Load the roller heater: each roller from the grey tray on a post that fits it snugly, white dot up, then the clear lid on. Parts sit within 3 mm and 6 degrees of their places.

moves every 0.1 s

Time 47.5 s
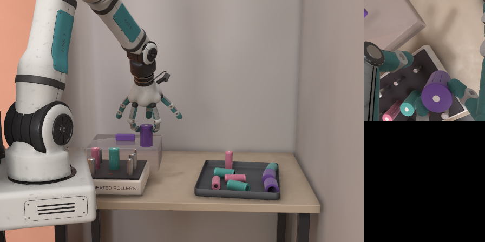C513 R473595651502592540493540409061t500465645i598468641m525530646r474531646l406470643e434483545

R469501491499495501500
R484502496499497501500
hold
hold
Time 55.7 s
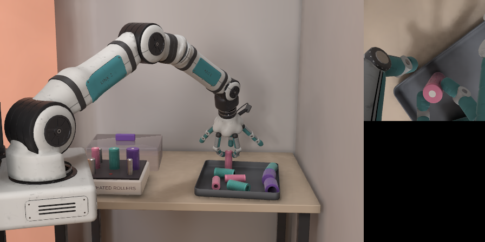C513 R541625682510591541479543412041t500473645i602467639m519523646r481523646l400468639e474528583

Rm499502501
Ri508497493r501503501
Ri507498494m498501500r502502500l494498494
hold
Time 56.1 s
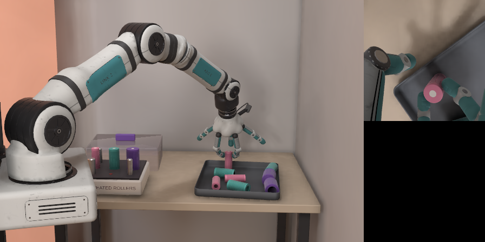C513 R541625682510591541479543412047t500469647i610464632m519525647r481525647l390464631e474528583

Rt500501500l497499498
Rt500504500m498499499r502499499
Rt500505500r501499499
R500497499t500502499m498498499r502497499
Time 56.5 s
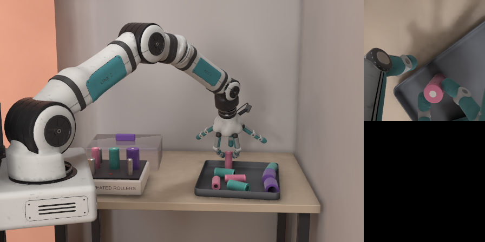C513 R541625682510591541479543412044t500473647i613463629m519525647r481525647l387463629e474528583

Rt500503498i497501502m496495498r504495498l504501504
R495492497500499500500i494502505l506502505
R488483495t500503498i494502505m495495498r505496498l506502505
R475475492500499500500t500502499i494502505l506502505
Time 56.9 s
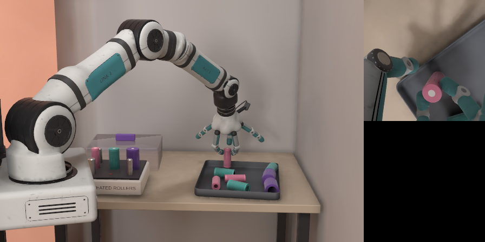C513 R538622681509591541480542412038t500475645i608465633m519522646r481522646l392465634e472525582

R461473488499498501500i494502505l506502505
R452474485499497501500i494502505l506502505
R449475484499496500500i494502504m496499499l506502504
R448476483499496500500i494502504l503501502
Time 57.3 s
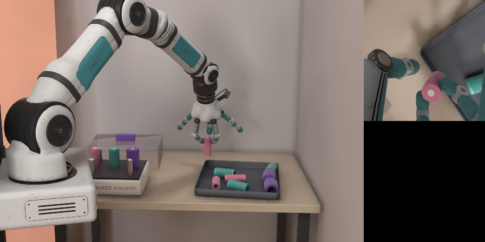C513 R519611675508591541483542411037t500477644i601467639m518520646r481521646l399467639e461508575

R448478483500496501500l502501501
R447479483500496501500i496502502l503501502
R447480484501495500500i497501502
R447481484501495500500i497501502l503501502
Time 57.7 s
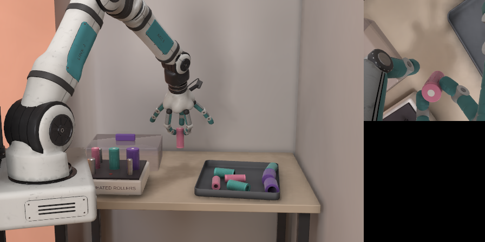C513 R496602669505591542489543410037t500477644i596469642m518520646r482521646l402468641e448495565

R447482483501494500500i497501501
R447483483501494499500i498500501
R447486483502494499500i499500500
R454492485501494500500
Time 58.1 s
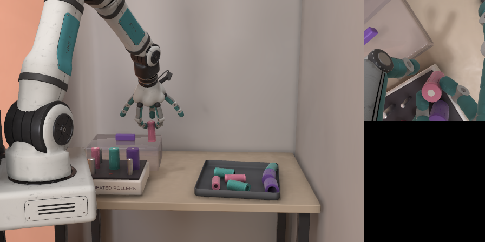C513 R473595662503589545497545411037t500477644i594469643m518520646r482521646l404469642e437486553

R466499489500495501500
R480502494
R492501497
R499499499500499500500
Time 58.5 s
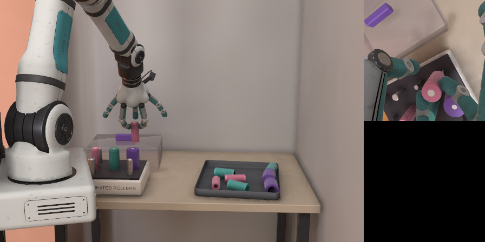C513 R462595659501589545501545411037t500477644i593469643m518520646r482521646l404469642e433485550

hold
hold
hold
hold
hold
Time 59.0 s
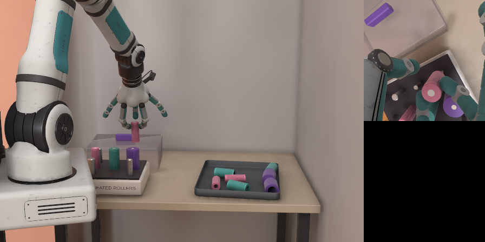C513 R463595659500589545502545411037t500477644i593469643m518520646r482521646l404469642e433485550

R500507499498500502500
R501515499496500503500
R501518499496500502500
R500516499
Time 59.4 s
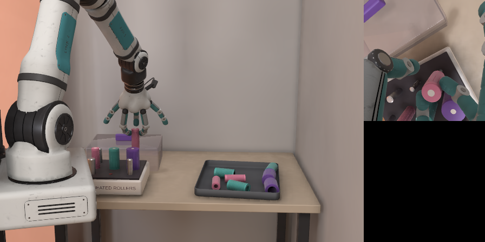C513 R463602659498591540500540409037t500477644i593469643m518520646r482521646l404469642e435486554

R499516498
R499518498
R500518499
R500516499
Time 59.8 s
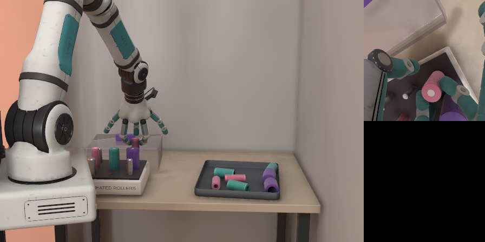C513 R463610659498591540500540409037t500477644i593469643m518520646r482521646l404469642e437488558

R500512499
R499508499
hold
hold
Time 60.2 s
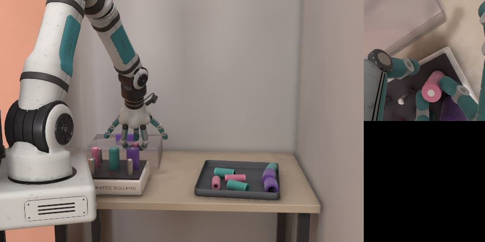C513 R463613659498591541500541409036t500477644i593469643m518520646r482521646l404469642e437490561

hold
hold
R500499499
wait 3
Rt500498501i503499499m497500499r503500499l498499498
Rt500492502i510497494m500505500r500504500l491497494
Rt500488502i515495490m503509501r497508501l485495489
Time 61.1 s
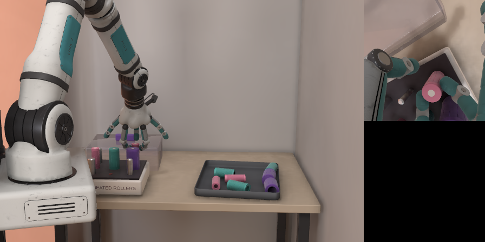C513 R463613659498591541501541409039t500474645i597468641m519521646r481522646l401468640e437490561

Rt500488502m503509501r497509501l488496491
Rt500493501i511497491m503507501r497508501l493498494
Rm502503500r498503500l496499496
Ri504499496
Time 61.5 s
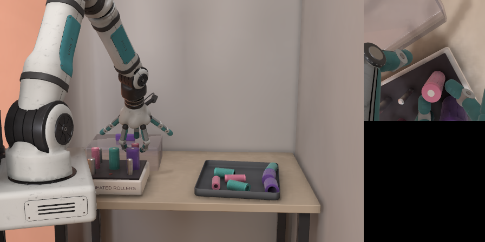C513 R463613659498591541501541409059t500463647i611464631m522530647r478531647l390464632e437490561

Rl497499497
R500490499
R500478498
R500471498501499499500
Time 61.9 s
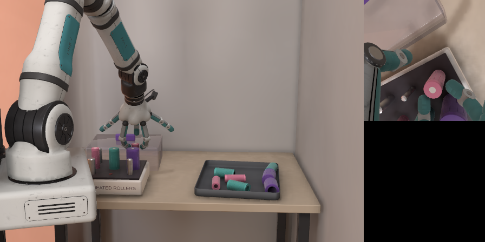C513 R463609659498591541500541409059t500463647i613464629m522530647r478530647l389464631e437488558

R501471498501497498500l497499497
R507480495499490494500
R516490492498480489500
R522497490497472485500t500496500m502503500r498503500
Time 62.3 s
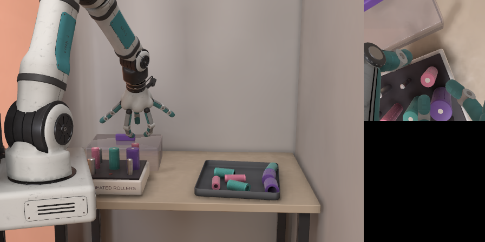C513 R466600657500592540519539410059t500463647i613464629m522530647r478530647l388464630e436486553

R524500489495468483500t500492500m504506500r496506500
R524502488494467483500r496506500
R525503488494467484500
R525504488493466485500
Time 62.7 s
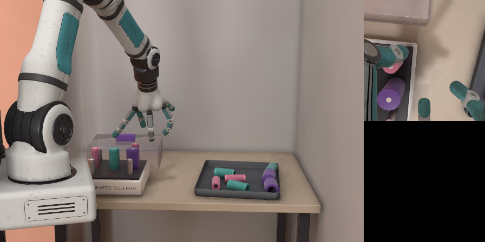C513 R477601652505594533568521430073t500455647i613464629m526536647r474536647l388464630e438487554

R524504488492466485500
R524504488491466486500
R524504488491466487500
R524505488491466488500
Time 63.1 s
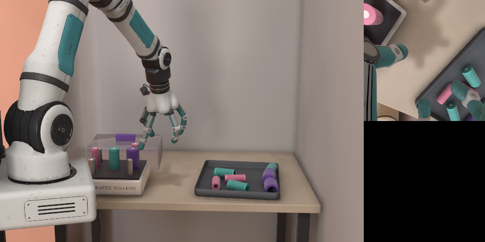C513 R488604647510597524596497473074t500455647i613464629m526536647r473536647l388464630e441488556

R524505488490466488500
R524505488489466489500
R524505489489465490500
R524506488488465491500
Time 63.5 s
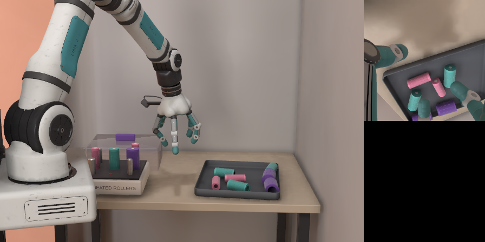C513 R499606642515598515594481527074t500455647i613464629m526536647r473536647l388464630e445490559

R524506489488466491500
R524506489487466492500
R524506488486465493500
R523507488485465495500
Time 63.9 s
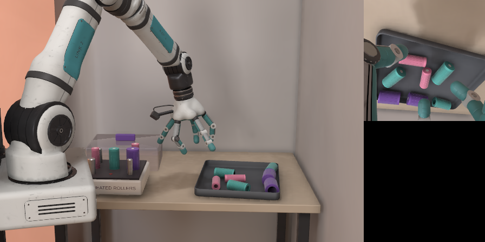C513 R510610637521598505565483574074t500455647i613464629m526536647r473536647l388464630e450494562

R523507489485466496500
R524507488485466496500
R524507488485466497500
R523507488484466498500
